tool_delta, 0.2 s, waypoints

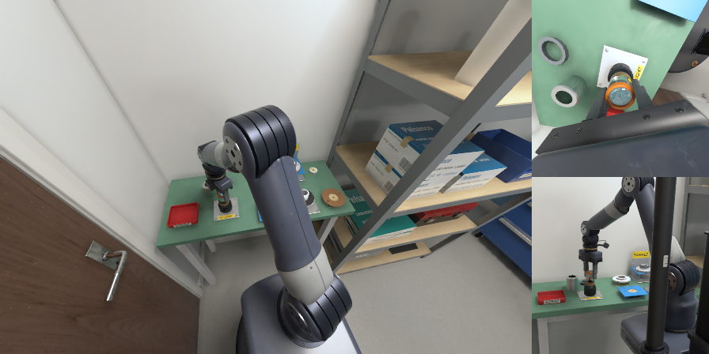R -178 589 456, 0 100 0, 69 0 -72, 43. Base. Camera 692, 0 72 69, 100 0 0

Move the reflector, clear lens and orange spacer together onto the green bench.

R525502498500500504492 B500500500
